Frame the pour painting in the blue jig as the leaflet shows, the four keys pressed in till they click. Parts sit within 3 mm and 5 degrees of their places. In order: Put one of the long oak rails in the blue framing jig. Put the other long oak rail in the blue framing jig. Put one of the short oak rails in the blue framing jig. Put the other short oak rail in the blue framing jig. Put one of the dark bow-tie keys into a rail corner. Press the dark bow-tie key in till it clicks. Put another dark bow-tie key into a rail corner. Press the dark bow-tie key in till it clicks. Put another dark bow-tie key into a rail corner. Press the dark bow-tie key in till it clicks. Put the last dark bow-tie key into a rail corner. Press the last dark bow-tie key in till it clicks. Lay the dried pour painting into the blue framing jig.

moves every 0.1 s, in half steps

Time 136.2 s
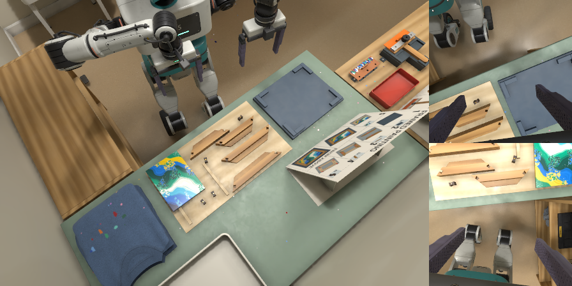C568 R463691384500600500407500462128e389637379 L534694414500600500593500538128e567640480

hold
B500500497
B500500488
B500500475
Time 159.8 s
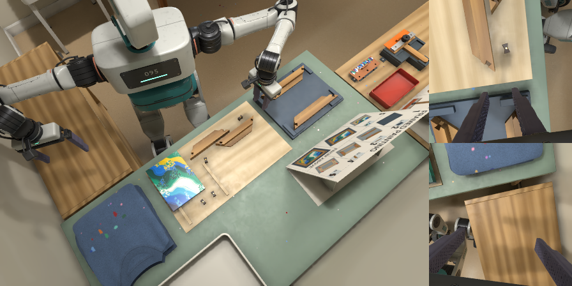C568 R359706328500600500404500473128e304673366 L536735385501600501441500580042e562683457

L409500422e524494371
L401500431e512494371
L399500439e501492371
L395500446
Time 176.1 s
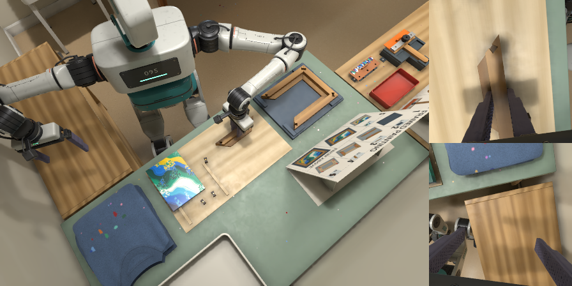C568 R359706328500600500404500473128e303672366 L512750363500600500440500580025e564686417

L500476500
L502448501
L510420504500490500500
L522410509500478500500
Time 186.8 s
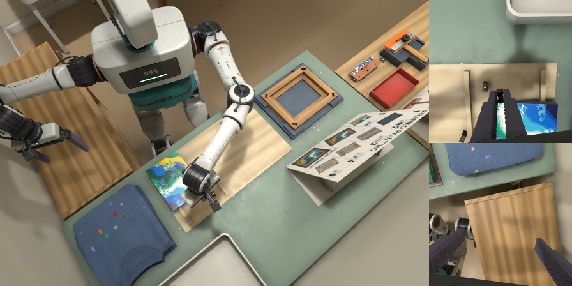C568 R359706328500600500404500473128e303673366 L480733294500600499429499430012e513677360

L580478564502484501500
L591496573502482501500
L592500576503480499500
L592502576503480499500
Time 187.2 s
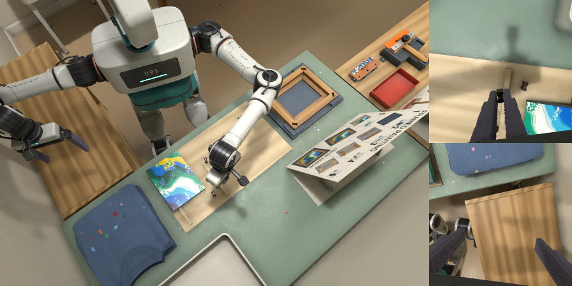C568 R359706328500600500404500473128e303673366 L500732310500600499440499420012e536677372

L592504576504482500500
L592504576503482502500
L593502574502480501500
L593502574503480499500
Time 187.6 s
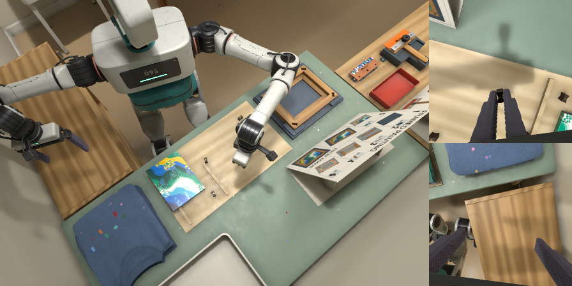C568 R359706328500600500404500473128e303673366 L520732326500600499452499412012e553679390

L593502574503482499500
L591502573503482499500
L590500575502482501500e536500593
L590500575500482500500e529500593
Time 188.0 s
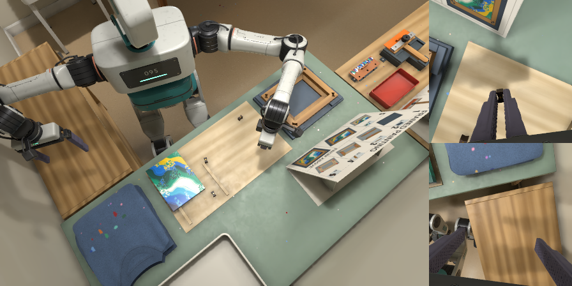C568 R359706328500600500404500473128e303672366 L540732342499600499464499407012e562680410

L591500573501482498500e521502591
L591500573503482499500
L589500572502482501500
L585500567500482500500
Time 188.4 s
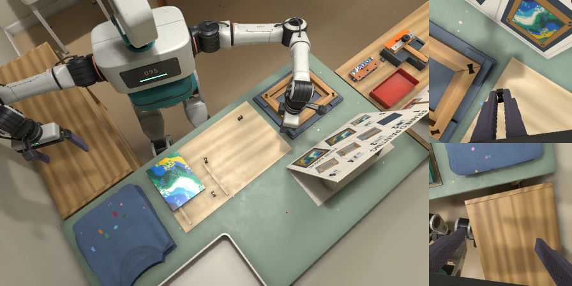C568 R359706328500600500404500473128e303672366 L560733358499600500477499403012e566681430

L576500559501484498500
L555500544501488498500
L536500529501494498500
L518500516
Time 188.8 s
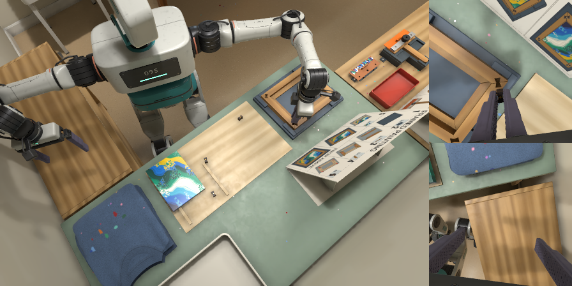C568 R359706328500600500404500473128e303672366 L570732367500600500485500401012e566682440

hold
hold
L499500497500498500500
hold
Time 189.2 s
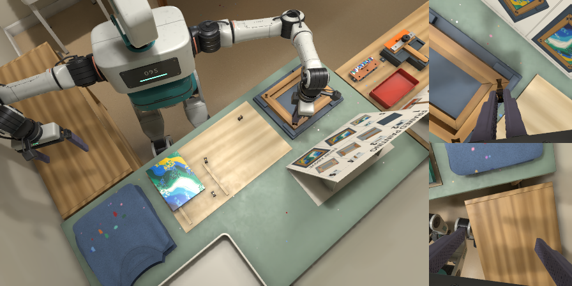C568 R359706328500600500404500473128e303672366 L571732367500600500485500401012e566682440

L500500500
L500502500
L506514499
L512528500
L512534500500502500500
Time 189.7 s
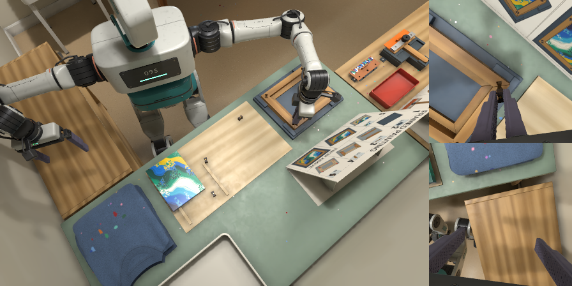C568 R359706328500600500404500473128e303672366 L572736367500600500485500401012e566682441

L510530499
L506522499
L503514499
L500510500
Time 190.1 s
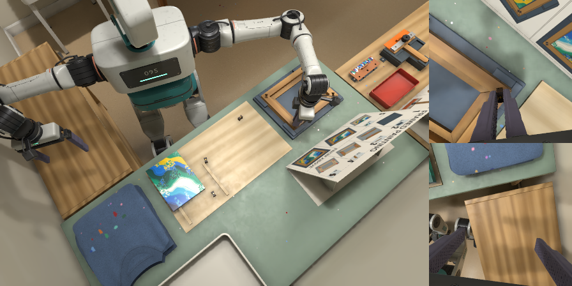C568 R359706328500600500404500473128e303672366 L573741367500600500484500401012e566683441

L500508500
L500506500500494500500
L500506500500492500500
L500504500500504500500
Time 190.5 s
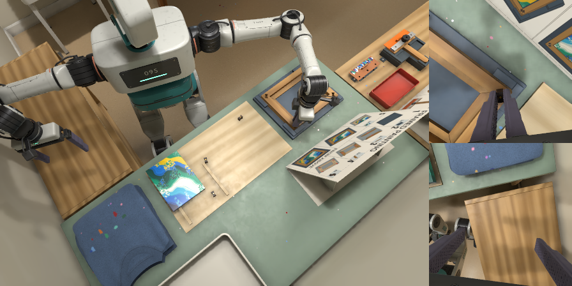C568 R359706328500600500404500473128e303672366 L573742367500600500488500401012e565683441

L500502500500514500500
L500500500500504500500
L500500500500490500500
hold
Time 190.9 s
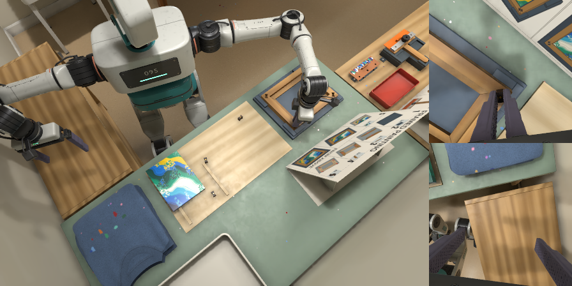C568 R359706328500600500404500473128e303672366 L573742367500600500486500401012e565683442

L500500500500502500500
hold
hold
L500506500
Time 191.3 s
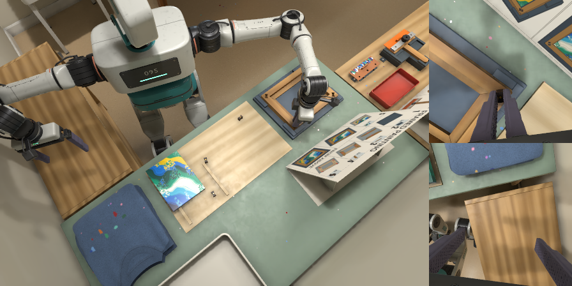C568 R359706328500600500404500473128e303672366 L573742367500600500485500401012e565683442

L500510500500502500510
L500508500500502500506
L500502500
hold
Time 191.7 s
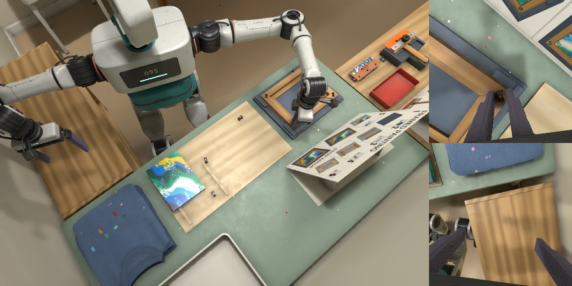C568 R359706328500600500404500473128e303672366 L573744367500600500484500401022e565683442

L500498500
L500492500
L500484500500500500482
L500486500
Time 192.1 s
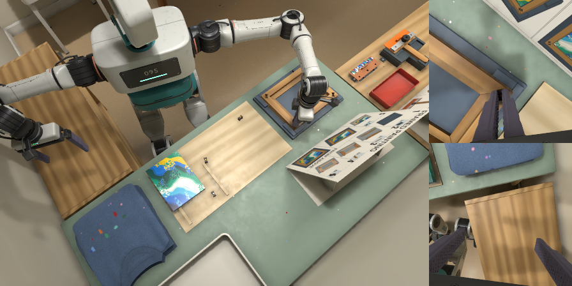C568 R359706328500600500404500473128e303672366 L573742367500600500484500401000e565683442

L501496498
L501506498
L500514500
L499518502
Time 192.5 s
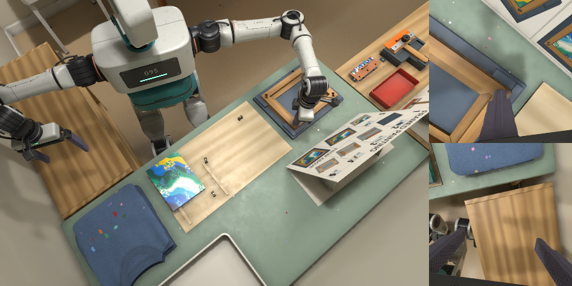C568 R359706328500600500404500473128e303672366 L573743367500600500484500401000e565683441

L500520500
L500524500
L501530503
hold
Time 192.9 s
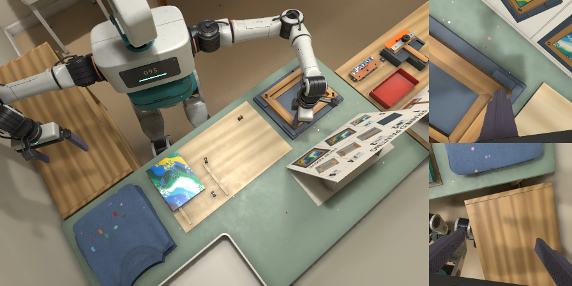C568 R359706329500600500404500473128e303672366 L573743367500600499484499401000e565683442

hold
hold
L499504502
L495480497502502501529
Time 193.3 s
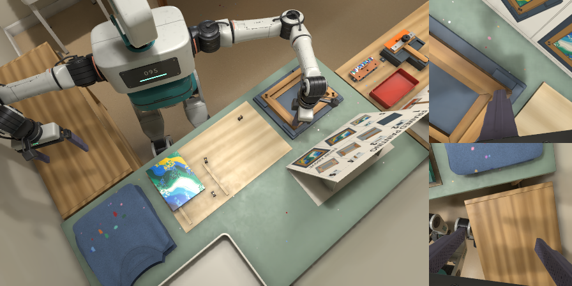C568 R359706328500600500404500473128e303673366 L573743367500600500484500401000e565683441

L468458475500508500500
L438448452500518500500
Re499500502 L418468435500524500500e501486430
L411490428502528501500
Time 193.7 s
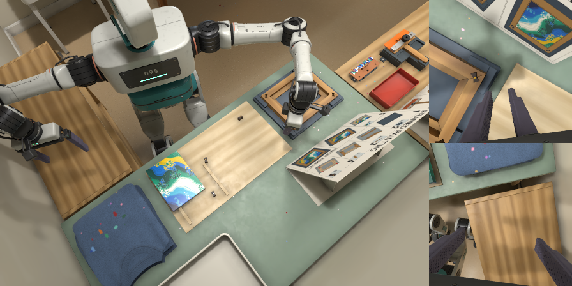C568 R359706328500600500404500473128e303672366 L559735356500600500470500405029e566682432

L407498426500528500500
L405502426500528500500
L405500426500528500500
L407500426499528502500
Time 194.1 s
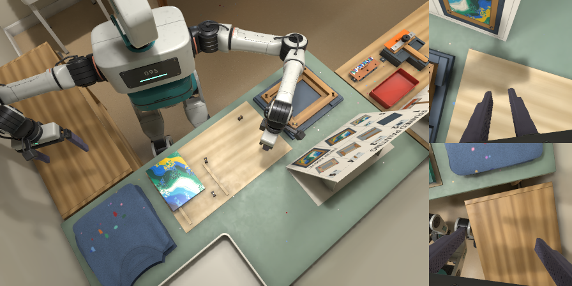C568 R359706328500600500404500473128e303672366 L538735339500600501450501413029e563681412

L407500426499530502500
L407502426499530502500e457490407
L406502425497528501500
L406500425497528501500
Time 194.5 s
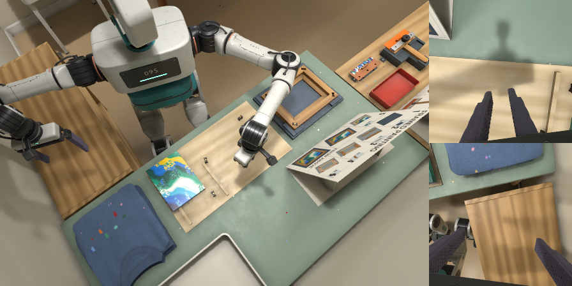C568 R359706328500600500404500473128e303672366 L518735323500600500432500426029e554679391

L407500426500528500500
L407500426500528500500
L407498426497528501500
L408500428497528501500
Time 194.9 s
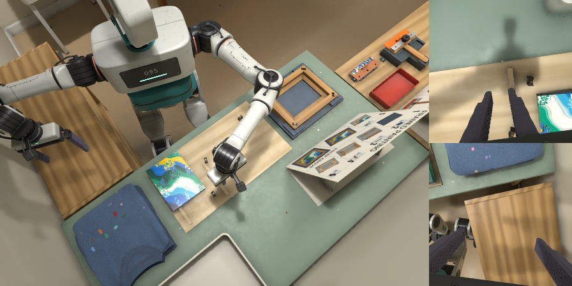C568 R359706328500600500404500473128e303672366 L497735307500600501418501443029e537679372

L422510437497524501500
L439522450497518501500
L467530470497510501500
L489532488
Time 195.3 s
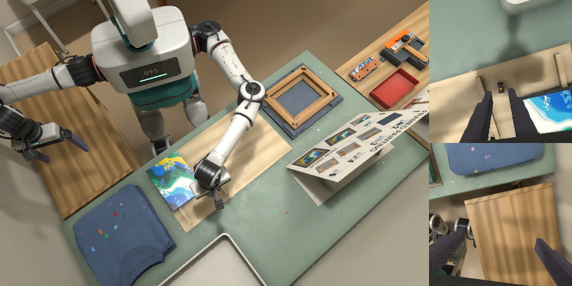C568 R359706328500600500404500473128e303672366 L486740298500600501412500452029e522680363

L499522497
hold
hold
L502516501
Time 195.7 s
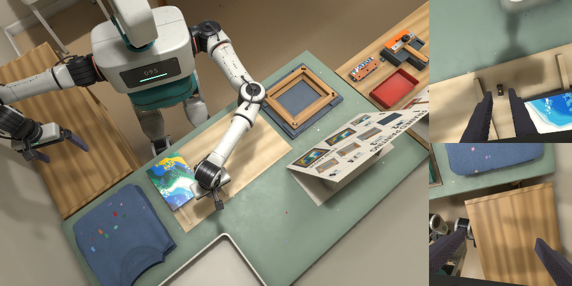C568 R359706328500600500404500473128e303672366 L486742298500600500412500452029e523681363

L500534500500502500500
L500538500
L498530499
L500518500
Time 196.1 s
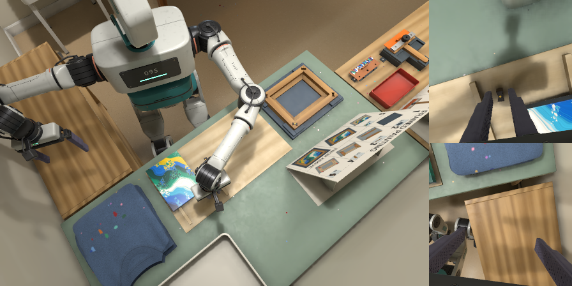C568 R359706328500600500404500473128e303672366 L486749298500600500412500453029e523684363

L500508500
hold
L500502500
L500502500500500500471
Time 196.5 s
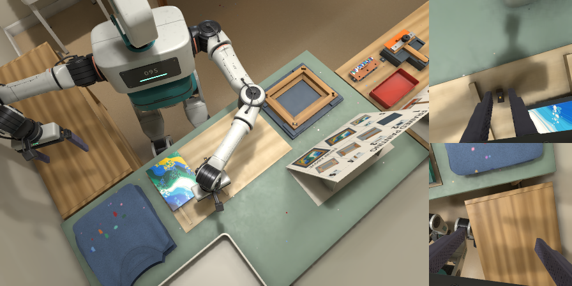C568 R359706328500600500404500473128e303672366 L486750298500600500412500453029e523685363

hold
hold
hold
hold
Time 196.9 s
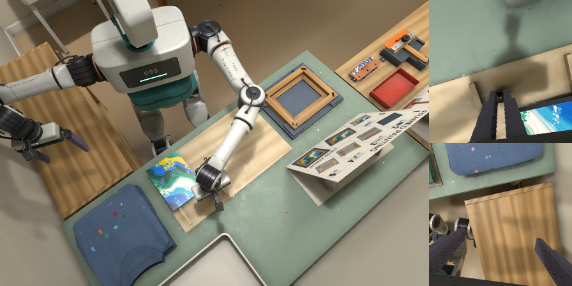C568 R359706328500600500404500473128e303672366 L486750298500600500412500453012e523685363

hold
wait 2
L500472500
L503444502
L518422513500502500500
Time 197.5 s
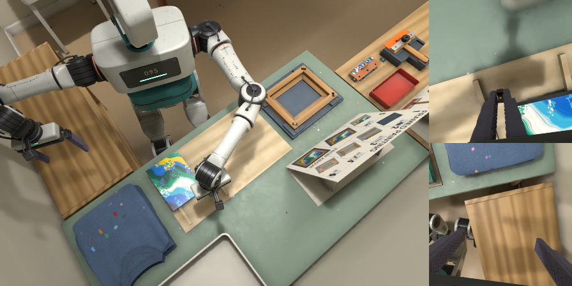C568 R359706328500600500404500473128e303672366 L487742298500600500412500453012e523682363

L538418531500504500500
L564446552500508500500
L587482568502512501500
L598500578503514499500
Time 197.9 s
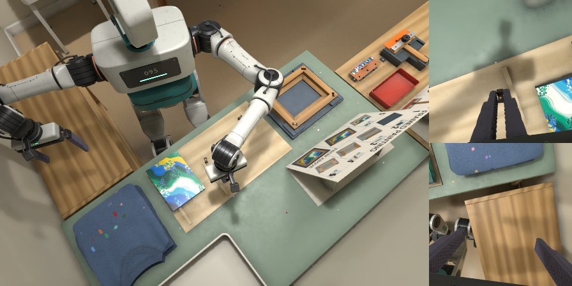C568 R359706328500600500404500473128e303672366 L502732310500600499409499460012e537678373

L598502578503514499500
L598502578503514499500
L598502578503512502500
L598502578502512501500
